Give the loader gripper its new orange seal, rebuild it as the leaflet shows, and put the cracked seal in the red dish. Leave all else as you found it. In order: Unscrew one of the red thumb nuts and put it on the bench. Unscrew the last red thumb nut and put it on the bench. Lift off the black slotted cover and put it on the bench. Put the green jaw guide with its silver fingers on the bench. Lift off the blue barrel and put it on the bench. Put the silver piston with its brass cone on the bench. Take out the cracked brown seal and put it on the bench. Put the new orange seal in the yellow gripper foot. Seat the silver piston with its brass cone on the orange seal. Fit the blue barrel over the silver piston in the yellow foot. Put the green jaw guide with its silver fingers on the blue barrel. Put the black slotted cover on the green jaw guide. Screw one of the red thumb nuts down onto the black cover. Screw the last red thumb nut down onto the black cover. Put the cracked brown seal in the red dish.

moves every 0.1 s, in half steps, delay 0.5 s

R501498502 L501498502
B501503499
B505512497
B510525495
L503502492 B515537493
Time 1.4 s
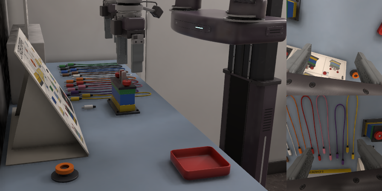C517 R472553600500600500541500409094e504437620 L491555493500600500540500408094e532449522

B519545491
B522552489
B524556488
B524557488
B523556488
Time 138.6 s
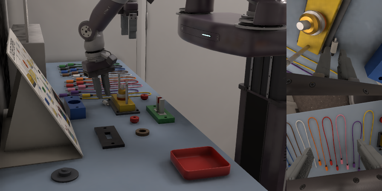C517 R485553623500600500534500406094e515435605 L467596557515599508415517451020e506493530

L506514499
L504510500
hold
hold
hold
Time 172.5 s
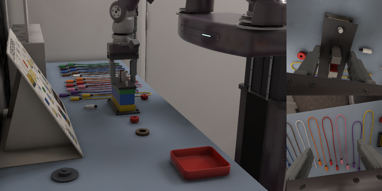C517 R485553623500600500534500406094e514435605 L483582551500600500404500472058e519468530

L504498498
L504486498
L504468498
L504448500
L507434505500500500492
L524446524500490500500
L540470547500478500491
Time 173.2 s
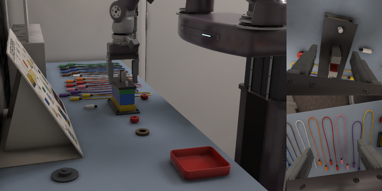C517 R485553623500600500534500406094e514435605 L483582551500600500404500472072e519468530

L551496563500472500500
L558516571500468500492
L556536568500470500500
L552552561502472499500
L537568541502480499500
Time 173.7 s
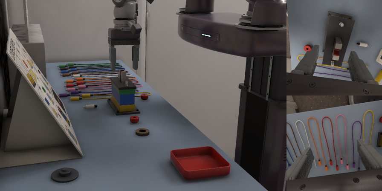C517 R485553623500600500534500406094e514435605 L485570553500600500405500470064e524459529

L519582519
L508574507
L503552501
L501528497
hold
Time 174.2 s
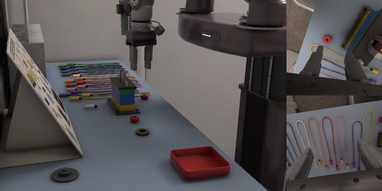C517 R485553623500600500534500406094e514435605 L499576571500600499416499445046e531464541

hold
L502498499
L502500499
L502510499
L502524499
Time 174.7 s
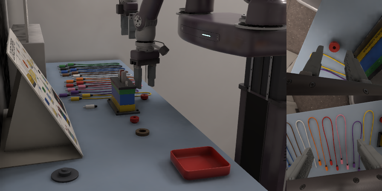C517 R485553623500600500534500406094e514435605 L501592574500600499418500442046e528476546

L502530499
L502532499
L500526500
L502518499
L502508499
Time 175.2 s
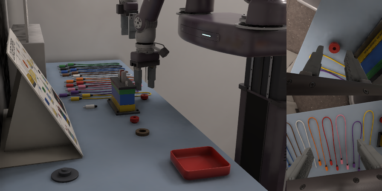C517 R485553623500600500534500406094e514435605 L501594574500600500418500442046e528477546

hold
hold
L501498497500500500477
hold
hold
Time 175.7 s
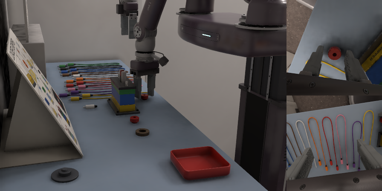C517 R485553623500600500534500406094e514435605 L501601574500600500418500442046e527483548

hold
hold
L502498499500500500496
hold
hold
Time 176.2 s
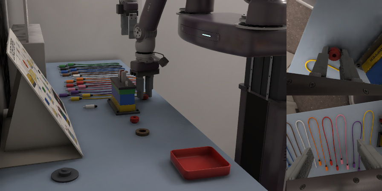C517 R485553623500600500534500406094e514435605 L501601574500600500418500442027e527484548

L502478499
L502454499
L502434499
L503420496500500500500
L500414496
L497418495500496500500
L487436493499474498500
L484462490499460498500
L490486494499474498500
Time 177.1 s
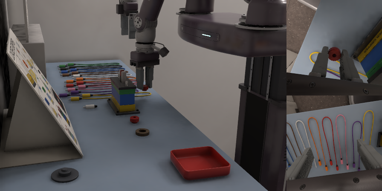C517 R485553623500600500534500406094e514435605 L501590574500600500418500442027e528476546

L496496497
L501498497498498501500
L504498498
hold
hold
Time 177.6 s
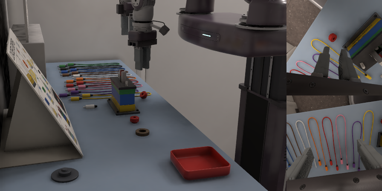C517 R485553623500600500534500406094e514435605 L498574573500600501430500428023e531463541

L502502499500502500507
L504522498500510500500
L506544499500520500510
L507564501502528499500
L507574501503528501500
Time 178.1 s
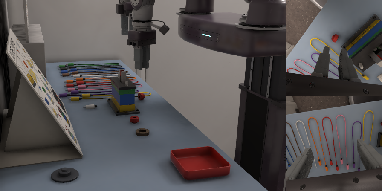C517 R485553623500600500534500406094e514435605 L498574573500600500432500427023e531463541

L506570499501518502500
L504558500
L504540500
L505524502
L509510504
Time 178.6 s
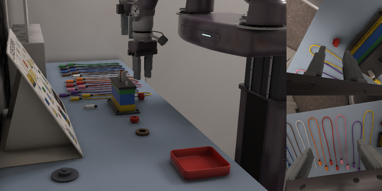C517 R485553623500600500534500406094e514435605 L499585573501600500421500439038e529470543

L514502506
L518498509
L518498509
L516498510
L514498509
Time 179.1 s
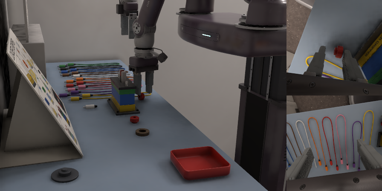C517 R485553623500600500534500406094e514435605 L500597574500600500418500443038e527480547

L510490506
L504480500502500499508
L491472491
L483472484500500500500
L487480489
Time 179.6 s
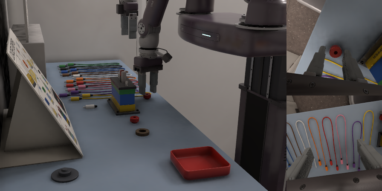C517 R485553623500600500534500406094e514435605 L504598576500600500418500443038e529480549

hold
hold
hold
hold
hold
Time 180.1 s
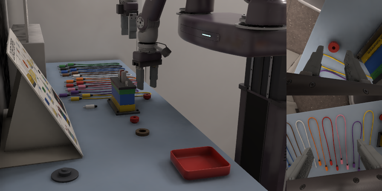C517 R485553623500600500534500406094e514435605 L503592575500600501418500443046e529476547

L504512500
L507526501
L505532502
L504532503500500500500
L504526500
L503516496
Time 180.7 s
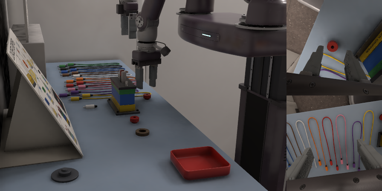C517 R485553623500600500534500406094e514435605 L503592575500600500418500443046e529476547

L501508497
hold
hold
L502498499500500500478
hold
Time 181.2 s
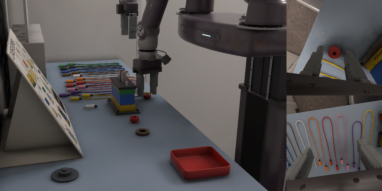C517 R485553623500600500534500406094e514435605 L504600576500600500418500443046e528482549

hold
hold
hold
L502498499500500500496
hold
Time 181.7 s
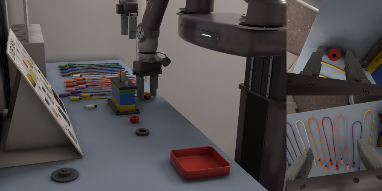C517 R485553623500600500534500406094e514435605 L504601575500600500418500443037e528484549

hold
L498478496
L495454494500492500500
L483436489500466500500
L471426484500440500500
L465424480500428500500
L460426480498426501500
L458436481498426501500
L460448480500426500500
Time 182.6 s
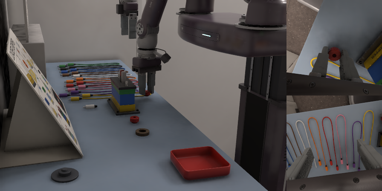C517 R485553623500600500534500406094e514435605 L503596575500600500419500441027e529479548

L460458480500426500500
L463466481500428500500
L463470481500426500500
L463474481498428501500
L470488482498440501500
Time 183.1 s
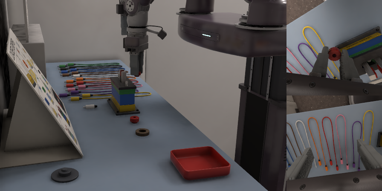C517 R485553623500600500534500406094e514435605 L493578571500600500469500405027e527467540

L477500487501456502500
L490516494501476502500
L498524496
L502524499
L502518499
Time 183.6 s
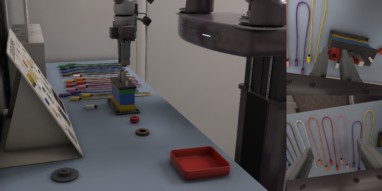C517 R485553623500600500534500406094e514435605 L482569566500600500537500407027e523463535

L502516499
L502514499
L504514498
L504514498
L502508499
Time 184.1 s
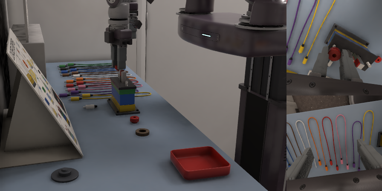C517 R485553623500600500534500406094e514435605 L479573564500600500556500417027e521467535

hold
hold
L502500499500546500500
L502500499500592500500
L502500499500606500500
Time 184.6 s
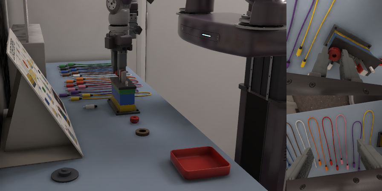C517 R485553623500600500534500406094e514435605 L479577564500600500556500417027e520470536

L502500499500608500500
L502500499500610500500
L502500499500608500500
L502500499500610500500
L502500499499610498500
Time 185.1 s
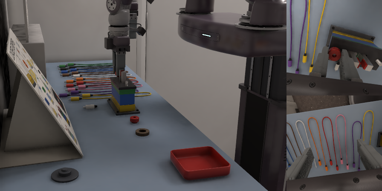C517 R485553623500600500534500406094e514435605 L479577564500600500525500403027e520470536

L502500499499610498500
L502500499500608500500
L502500499500608500500
L502500499500610500500
L501500497500610500500
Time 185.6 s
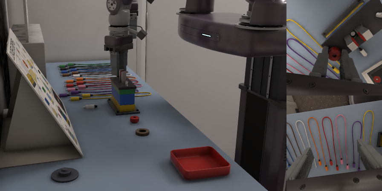C517 R485553623500600500534500406094e514435605 L479577564500600500431500427027e520470536

L501500497500610500500
L501500497500608500500
L501500497500608500500
L501500497500606500500
L501500497500608500500
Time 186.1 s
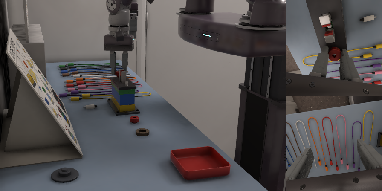C517 R485553623500600500534500406094e514435605 L479578564500600500402500521027e520470536

L501500497499608498500
L501500497499600498500
L501500497500562500500
L501500497501522502500
hold
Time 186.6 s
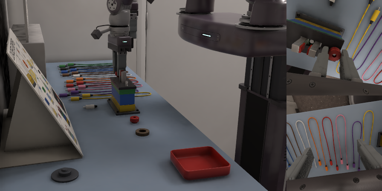C517 R485553623500600500534500406094e514435605 L479578564500600500467500594027e520470536

L502500499500500500500
hold
hold
L501500497500500500510
L501500497500500500505
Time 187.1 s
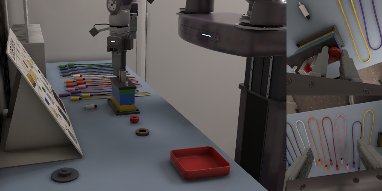C517 R485553623500600500534500406094e514435605 L479578564500600500535500594027e520470536

L502500499500492500500
L503498501500454500500
L503498501500414500500
L502498499501394502500
L502498499501390502500
L502498499500390500500
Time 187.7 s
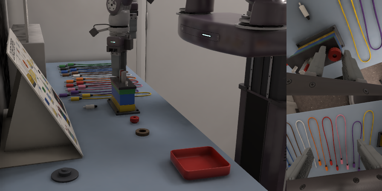C517 R485553623500600500534500406094e514435605 L479578564500600500535500594035e520470536

L502498499500390500500
L502498499500392500500
L502498499500392500500
L502498499500390500500
L502498499500390500500
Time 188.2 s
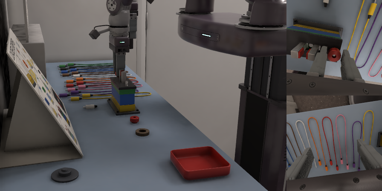C517 R485553623500600500534500406094e514435605 L479578564500600500462500593032e520470536

L502498499498390501500
L502498499498392501500
L502498499500392500500
L501498497501392502500
L501498497501392502500
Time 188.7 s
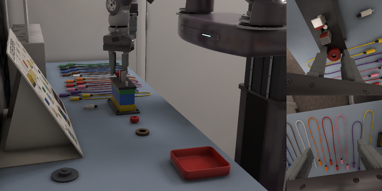C517 R485553623500600500534500406094e514435605 L479578564500600500401500515032e519470536

L503498496500390500500
L503498496500392500500
L502498499501390502500
L502498499501390502500
L504498498500392500500
